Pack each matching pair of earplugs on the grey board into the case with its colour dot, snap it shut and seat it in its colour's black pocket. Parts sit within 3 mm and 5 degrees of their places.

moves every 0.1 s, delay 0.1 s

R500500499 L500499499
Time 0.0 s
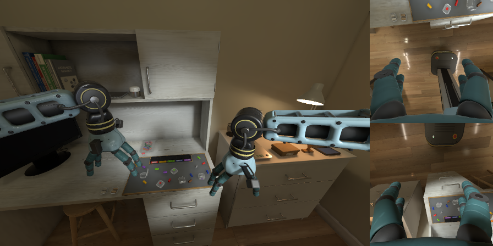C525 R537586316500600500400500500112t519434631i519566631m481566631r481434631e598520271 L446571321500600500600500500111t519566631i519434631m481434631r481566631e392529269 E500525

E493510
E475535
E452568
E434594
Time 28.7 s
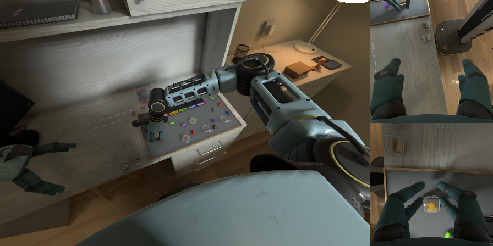C557 R462632318474596487457500590023t519480631i519519631m481524632r481476632e550556327 L404598274541591509521501402111t519566631i519434631m481434631r481566631e379551192 E478557

Rm500492498r500509498
Rm500491498
R501493499r500510497
R501481499m500490497
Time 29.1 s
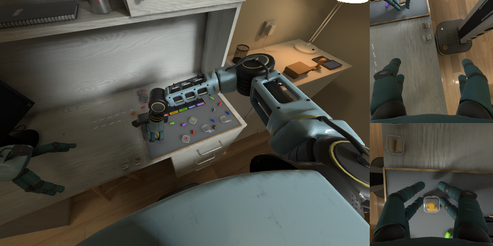C557 R462631318474596487457500590023t519480631i519519631m481524632r481477632e550555327 L404598274541591509521501402111t519566631i519434631m481434631r481566631e379551192 E478557

R504473505500493500500t500497500i500503500m500492497r500508497
R510474518501478498500
R518481533502463497500
R523490544503450496500e495498500
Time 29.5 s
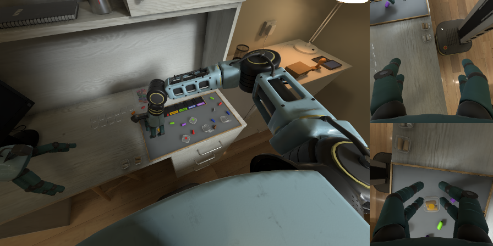C557 R465623323478596484440500580028t519478631i519522631m481524631r481477631e552553328 L404598274541591509521501402111t519566631i519434631m481434631r481566631e379551192 E478557

R527496550504443497500e489500500
R529499553505439497500m500491497e487500499
R531500555505438498500e484501499
R532501555506439499500r500509497e486501499
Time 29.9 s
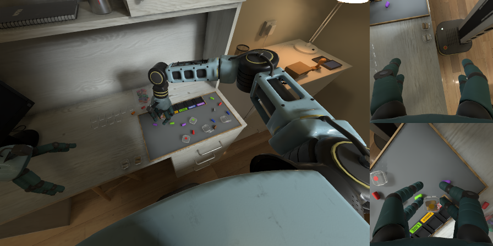C557 R475623341495598479403499523029t519477631i519522631m481523631r481477631e549553327 L404599274541591509521501402111t519566631i519434631m481434631r481566631e379551192 E478557

R530502551505445499500e488501498
R524505541505455500500e489501499
R517511529504469499500m500491498e490504498
R509517516503483500500
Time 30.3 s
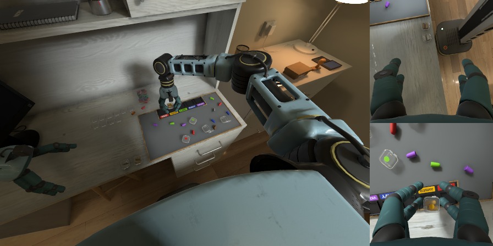C557 R483625356505599483405499467029t519477631i519522631m481523631r481477631e545554327 L404599274541591509521501402111t519566631i519434631m481434631r481566631e379551192 E478557

R505517507m500490498
R503512502
Rr500510497
hold
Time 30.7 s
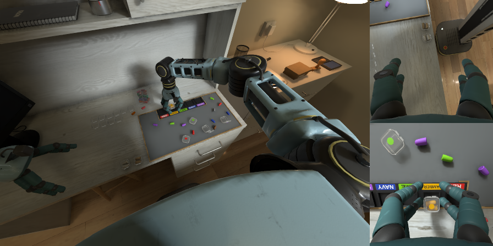C557 R484629358506599485408500462029t519477631i519522631m481523631r481477631e544556327 L404599274541591509521501402111t519566631i519434631m481434631r481566631e379551192 E478557

R501500499
Rm500489497
hold
R501501498
R501503497r500510498
R502504497
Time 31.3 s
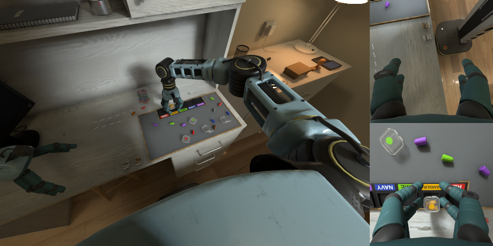C557 R484630358506599485408500462029t519477631i519522631m481524631r481477631e544556327 L404599274541591509521501402111t519566631i519434631m481434631r481566631e379551192 E478557

R502505499m500488497
R502504500
R501504500
Rr500511497
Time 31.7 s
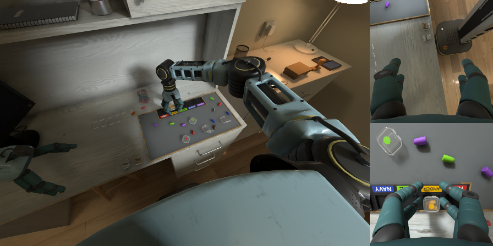C557 R484632358506599485408500462029t519477631i519522631m481523631r481476631e544557327 L404599274541591509521501402111t519566631i519434631m481434631r481566631e379551192 E478557

Rt500495500i500505500m500494497r500506497
Rt500493500i500507500m500496498r500504498
Rm500497498r500503498
Rt500497500m500498498r500502498
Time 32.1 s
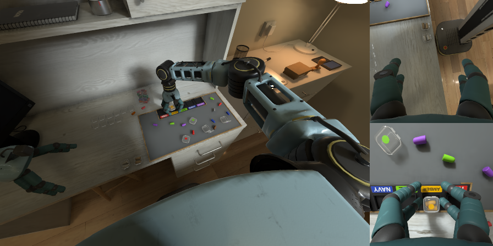C557 R484632358506599485408500462040t519472631i519528631m481523630r481476631e544557327 L404599274541591509521501402111t519566631i519434631m481434631r481566631e379551192 E478557

Rm500499499r500501499
Rm500500499r500501499
Rm500501500r500499500
Rm500502500
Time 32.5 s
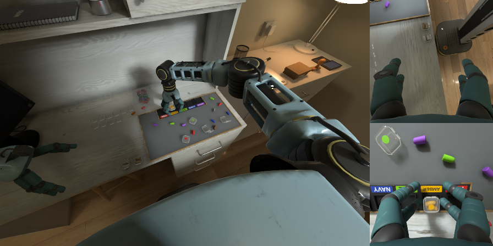C557 R484632358506599485408500462042t519471631i519529631m481525630r481475630e544557327 L404599274541591509521501402111t519566631i519434631m481434631r481566631e379551192 E478557

Rm500502501r500499501
Rm500503501r500498501
Rm500503501r500497501
hold
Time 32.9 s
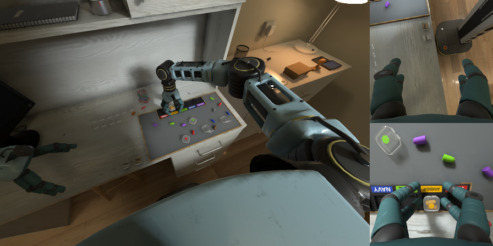C557 R484632358506599485408500462042t519471631i519529631m481527631r481473631e544557327 L404599274541591509521501402111t519566631i519434631m481434631r481566631e379551192 E478557

hold
R503489496
R505479492500504500500t500506500i500494500m500495500r500506500
R508477486499520500500t500512500i500488500m500489500r500511500
R510483479497538499500t500506500i500494500m500495500r500505500e527491502
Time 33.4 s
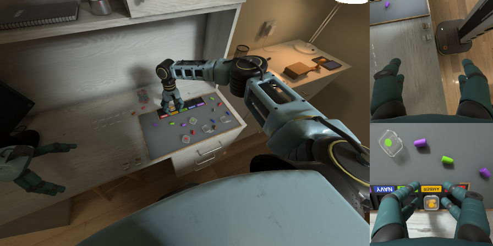C557 R485628356505599486407500464037t519474631i519527631m481526631r481474631e548555327 L404599274541591509521500402111t519566631i519434631m481434631r481566631e379551192 E478557

R512490473496552500500t500508498i500487497m500487497r500513497e535492501
R514495468495558500500t500503500i500496500m500496500r500504500
R517498466494561501500t500509497i500487496m500487496r500513496
R518499467494561502500t500501501i500501501m500501501r500499501
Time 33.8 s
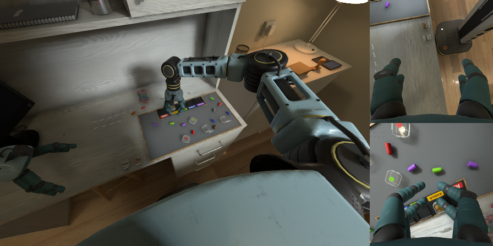C557 R488624347496598482402500522018t519482630i519516630m481516630r481484630e562552327 L404599274542590509521500402111t519566631i519434631m481434631r481566631e379551192 E478557

R517500471495560503500t500507498i500490497m500490497r500510497e547499490
R515502475496555503500t500497501i500505502m500505502r500495502e541498489
R512507479497541503500t500497501i500504502e529498491
R510511484497525502500e520501493
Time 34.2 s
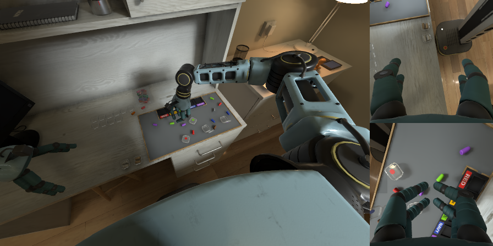C557 R493625338481597486439499579010t519486630i519512629m481512629r481488629e576552324 L404599274541591509521501402111t519566631i519434631m481434631r481566631e378551192 E478557

R506509490498512501500e511502496
Re505503498
hold
hold
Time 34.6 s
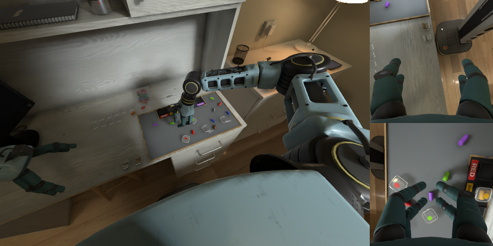C557 R495627335477597487452500588018t519483631i519517631m481517631r481483631e579553323 L404599274541591509521500402111t519566631i519434631m481434631r481566631e379551192 E478557

hold
hold
R501506500
R501512499
R500516499
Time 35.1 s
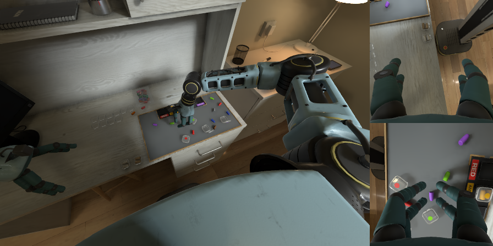C557 R495628335477597487452500588018t519483631i519517631m481517631r481483631e578553323 L404599274541591509521501402111t519566631i519434631m481434631r481566631e379551192 E478557

R500515499t500505500i500495500m500496500r500504500
R500510499
Ri500495500r500504500
Rt500504500i500496500m500496500r500504500
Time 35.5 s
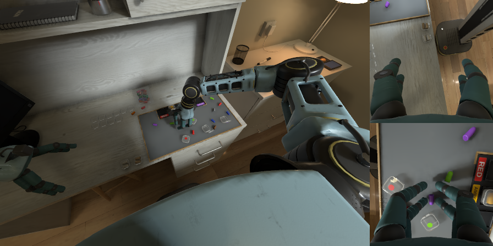C557 R495633335477597487452500588010t519487631i519513631m481514631r481486631e577555323 L404599274541591509521501402111t519566631i519434631m481434631r481566631e379551192 E478557

Ri500497500m500496500r500504500
Rt500505498i500491496m500493497r500508497
Rt500501500i500499500m500498500r500502500
Rt500505498i500491497m500492497r500508497
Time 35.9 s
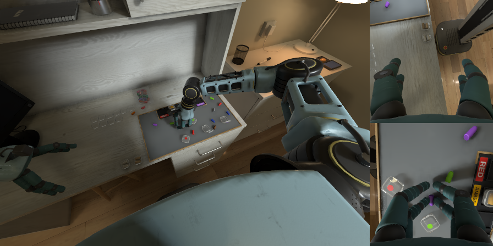C557 R495633335477597487452500588000t519491630i519507630m481510630r481490630e577555323 L404599274541591509521501402111t519566631i519434631m481434631r481566631e379551192 E478557

R501498500t500509496i500486493m500485493r500515493
R504488500t500501500i500499500m500498499r500503499
R510477501499500500500t500498501i500505501m500501501r500498501
R528475505493504497500i500505502m500501502
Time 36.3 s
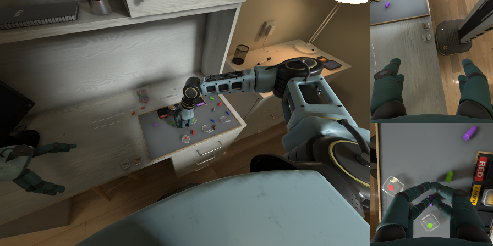C557 R495631335477597487452500588000t519492630i519506630m481509630r481492630e579554322 L404599274541591509521500402111t519566631i519434631m481434631r481566631e379551192 E478557

R547480510486508493500r500499501
R564489513479511490500e525494488
R572495515477512490500
R574499515476513491500r500501500
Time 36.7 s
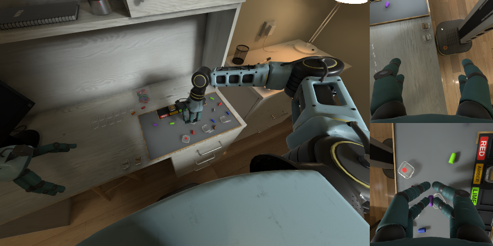C557 R511625338483595473461518590002t519491631i519510631m481511632r481489632e588552318 L404599274541591509521501402111t519566631i519434631m481434631r481566631e378551192 E478557

R571501514477512492500
R559501511481510493500r500502500
R545501508486507495500m500498499
R527501504491504496500r500502499
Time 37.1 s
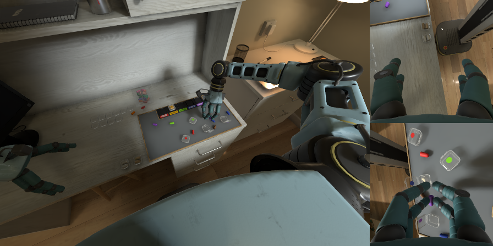C557 R533624342485587453475543587003t519491631i519510631m481511632r481489632e592553315 L404598274541591509521501402111t519566631i519434631m481434631r481566631e378551192 E478557

Rr500502499
Rm500498499
Rr500502499
Rm500498499
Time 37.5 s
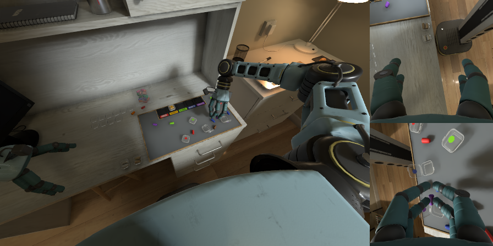C557 R538625343486584448478548585003t519491631i519510631m481510631r481490632e592554315 L404598274541591509521501402111t519566631i519434631m481434631r481566631e378551192 E478557

hold
R506501501499500500500m500498499r500502499
R516503503496500499500
R523506505494500499500
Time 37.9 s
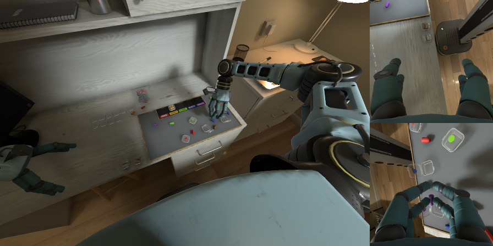C557 R539625343486584448479549584003t519491631i519510631m481510631r481490631e592554315 L404598274541591509521501402111t519566631i519434631m481434631r481566631e378551192 E478557

R526509505493500498500r500502499
R523511503494500498500e494502503
R516511499
R509509497t500495501i500504500m500503499r500497499
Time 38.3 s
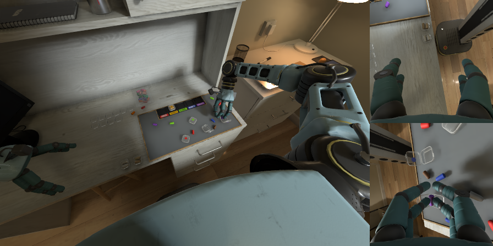C557 R547628345487580441480556580003t519491631i519510631m481510631r481490631e591555316 L404599274541591509521501402111t519566631i519434631m481434631r481566631e378551192 E478557

R505506497m500504499r500496499
Rt500496500i500504500m500505499r500496499
Rm500503500r500497500
Rr500499501
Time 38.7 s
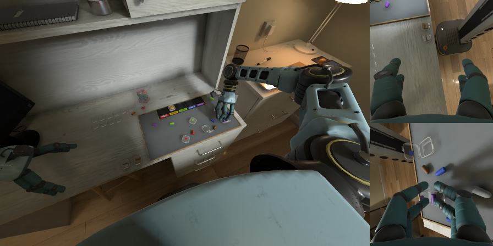C557 R549631344488580441480556580011t519486631i519513631m481513630r481487630e591556316 L404599274541591509521501402111t519566631i519434631m481434631r481566631e378551192 E478557

Rm500500501
R497495502
R493486508
R479481509502502501500t500497500i500503500m500503500r500497500
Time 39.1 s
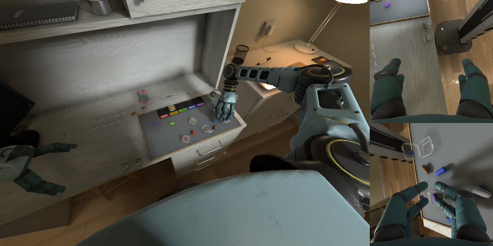C557 R549630345488580441480556580012t519486631i519514631m481514631r481486631e590556316 L404599274541591509521501402111t519566631i519434631m481434631r481566631e378551192 E478557

R461483506507506502500
R444488499511509502500t500497500
R433492494513512502500
R428496491514513502500e489494507
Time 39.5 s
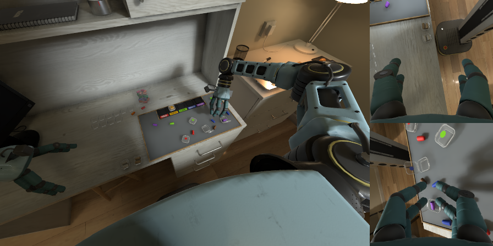C557 R535625347483584449485549586017t519483631i519517631m481517631r481483631e588554318 L404599274541591509521500402111t519566631i519434631m481434631r481566631e378551192 E478557

R426497489514513502500 Le500501502
R426498489515513502500
R426498489515513502500
R426498489515513502500e466494515
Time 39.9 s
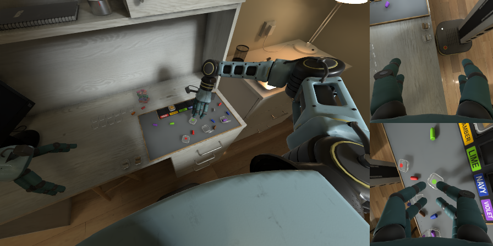C557 R510624344477591466498534594018t519483631i519517631m481517631r481483631e582553321 L404599274541591509521500402111t519566631i519434631m481434631r481566631e378551192 E478557

R425498488515513501500e460493515
R425499488515512501500e452491515
R425499488515512500500e444491514
R427499489514512499500
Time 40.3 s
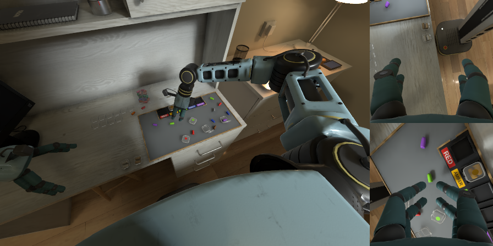C557 R484624341473595486512518598018t519483631i519517631m481517631r481483631e566550326 L404599274541591509521500402111t519566631i519434631m481434631r481566631e378551192 E478557

R430499489514512499500
R441503490512511499500
R457509492509508500500
R474511495506504500500
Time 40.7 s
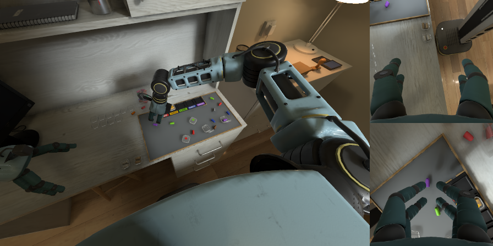C557 R462625338475597503525503597018t519483631i519517631m481517631r481483631e546549327 L404599274541591509521500402111t519566631i519434631m481434631r481566631e379551192 E478557

hold
hold
hold
hold
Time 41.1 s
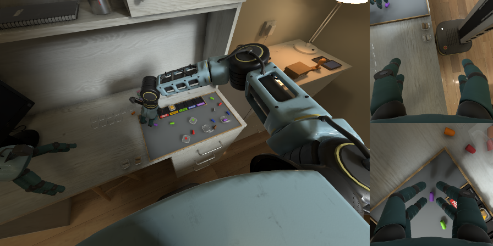C557 R457627338476597507527500596018t519483631i519517631m481517631r481483631e543550327 L404599274541591509521501402111t519566631i519434631m481434631r481566631e379551192 E478557

R501506500500502501500
R502511500500503501500
R502515500499504501500e498504499
R502515500500504501500t500504500i500495500m500495500r500505500e496505499 Le499499502
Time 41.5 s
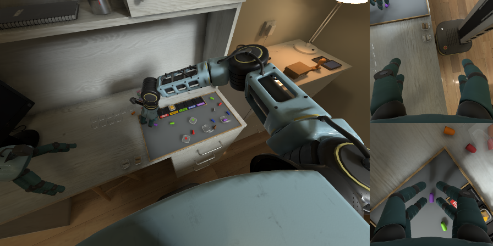C557 R457630338475597508529500596018t519483631i519517631m481517631r481483631e543551327 L404599274541591509521501402111t519566631i519434631m481434631r481566631e379551192 E478557

R502511500
Rt500504500i500494500r500505500
Rt500504500i500495500m500495500r500505500
Rt500502500i500496499m500497499r500504499
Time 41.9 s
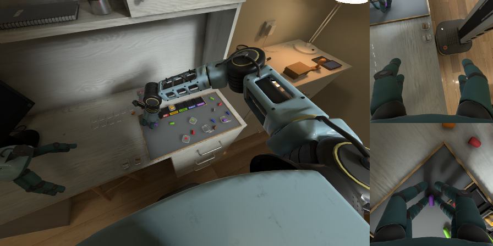C557 R457633338475596508532500595009t519487631i519512631m481513631r481487631e542552327 L404599274541591509521500402111t519566631i519434631m481434631r481566631e379551192 E478557

Rt500509496i500485493m500485493r500515493
Rt500516492i500475486m500475486r500526486
Rt500515492m500476486r500525486
Rt500498503i500506503m500504502r500497502
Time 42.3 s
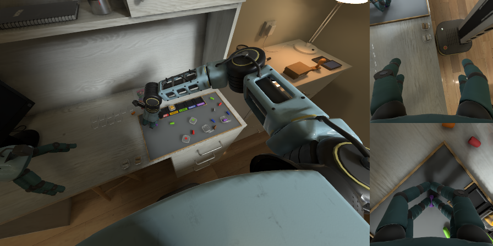C557 R457633338475596509532500595000t519493629i519503628m481508629r481493630e542552327 L404599274541591509521501402111t519566631i519434631m481434631r481566631e379551192 E478557

Rt500501500i500498499m500495498r500505498
Rt500507497i500489494m500486493r500514493
Rt500499501i500504502m500500501r500499501
R502498499i500505502r500498501
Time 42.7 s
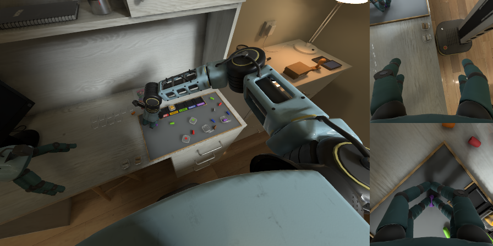C557 R457633338475596509532500595000t519493629i519504629m481508630r481492630e542552327 L404599274541591509521501402111t519566631i519434631m481434631r481566631e379551192 E478557

R504488500r500498501
R509478501499500500500r500499500
R527475503497496501500
R546479505494491501500
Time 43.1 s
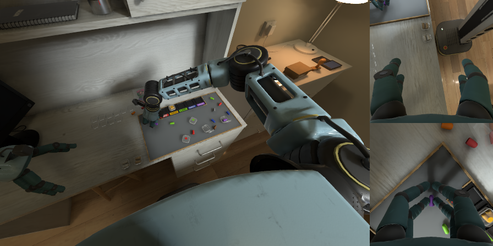C557 R459629338475596508532501595002t519490631i519509631m481511632r481489631e546549327 L404599274541591509521501402111t519566631i519434631m481434631r481566631e379551192 E478557

R563488507493487502500r500501500e563496500
R572495508492485502500m500498500e567500494
R576499508491484501500r500502500e565502489
R577500507490484500500e559505485
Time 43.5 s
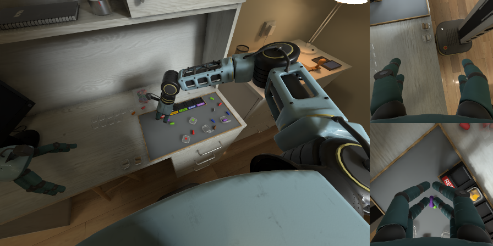C557 R479625341472596497518508598003t519490631i519509631m481510632r481489632e569549326 L404599274541591509521501402111t519566631i519434631m481434631r481566631e379551192 E478557

R576500507490484500500r500502499e555506481
R576500507490484500500m500498499r500502499e548504480
R577500507491484500500
R577501507491484499500r500502499
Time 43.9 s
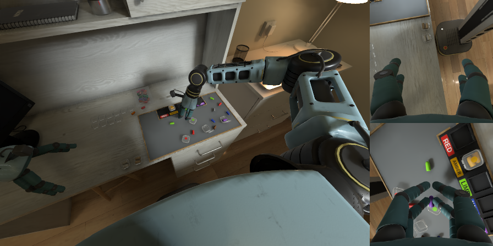C557 R505625343473595482499519598003t519490631i519509631m481510632r481490631e587550319 L404599274541591509521501402111t519566631i519434631m481434631r481566631e379551192 E478557

R574501507491485498500
R569501507491486498500
R556500506493489498500r500502499
R542500504495491498500m500499499
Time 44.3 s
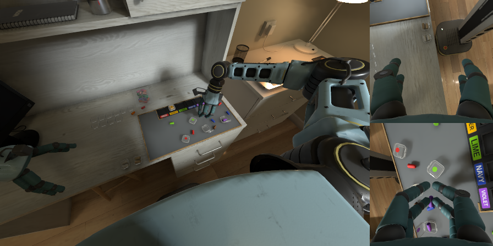C557 R529625345478592468483528594003t519490631i519509631m481510631r481490631e596551313 L404599274541591509521501402111t519566631i519434631m481434631r481566631e378551192 E478557

R525500501
R512500500498497499500r500502499
Rm500498499
Rr500502499
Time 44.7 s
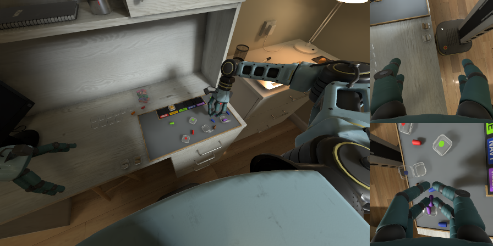C557 R537625346481591464478532592003t519490631i519509631m481510631r481490631e597551312 L404599274541591509521501402111t519566631i519434631m481434631r481566631e378551192 E478557

hold
hold
R511502501502500500500
R521504503504500500500
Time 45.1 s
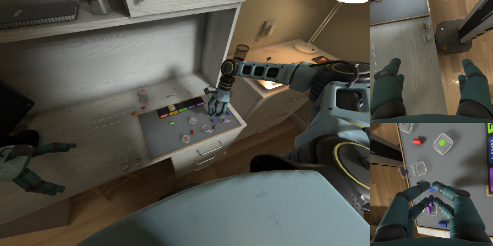C557 R537625346481591463477532592003t519490631i519509631m481510631r481491631e597551311 L404599274541591509521500402111t519566631i519434631m481434631r481566631e378551192 E478557

R527506503504500501500r500502500
R526507502504500501500
R520510500
R514511498t500495499i500505500m500502499r500497499
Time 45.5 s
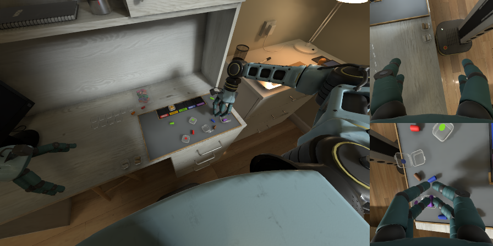C557 R546627347480593468477528593003t519490631i519509631m481510631r481490631e601552307 L404599274541591509521501402111t519566631i519434631m481434631r481566631e378551192 E478557

R507508497t500495500m500503499r500496499
Rt500496500i500504500m500504499r500496499
Rm500503500r500497500
Rm500502501
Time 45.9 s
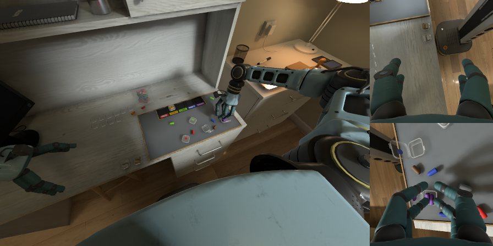C557 R548630347481593468477527593012t519486631i519514631m481513630r481487630e602552306 L404599274541591509521500402111t519566631i519434631m481434631r481566631e378551192 E478557

hold
R500498501
R499490506e496495505
R497480512501502500500t500494500i500506500m500506500r500494500
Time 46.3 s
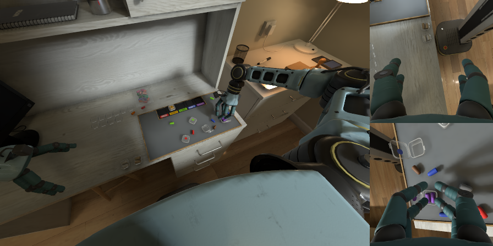C557 R548629347481593468477527593012t519486631i519514631m481514631r481486631e602552307 L404599274541591509521501402111t519566631i519434631m481434631r481566631e378551192 E478557

R497473512502510502500t500485500i500516500m500515500r500484500
R500472508503521504500
R504478500506536506500
R507486492509548507500t500496500
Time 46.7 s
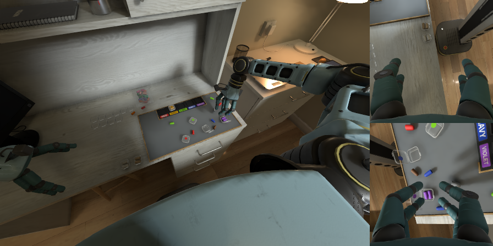C557 R548621351474593474491524597038t519473631i519527631m481526631r481473631e606550302 L404599274541591509521500402111t519566631i519434631m481434631r481566631e379551192 E478557

R510493485511555507500
R510496481512557506500
R510497478513557504500e525503434
R509498478513557502500e518505440
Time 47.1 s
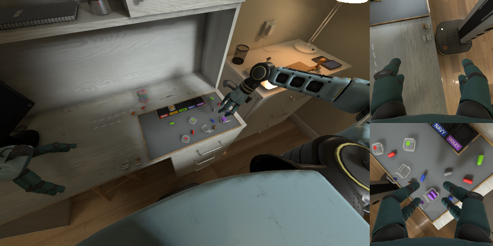C557 R550619347462592508550513586043t519470631i519530631m481529631r481470631e618551281 L404599274541591509521501402111t519566631i519434631m481434631r481566631e378551192 E478557

R508499479513555500500
R506500482512551499500
R505504486510539498500
R503507489507525499500
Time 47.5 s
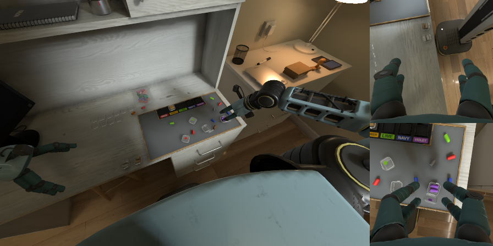C557 R553619341479589541591503541044t519470631i519530631m481529631r481470631e621552269 L404599274541591509521500402111t519566631i519434631m481434631r481566631e378551193 E478557

R502506493504513499500
hold
hold
R501500499
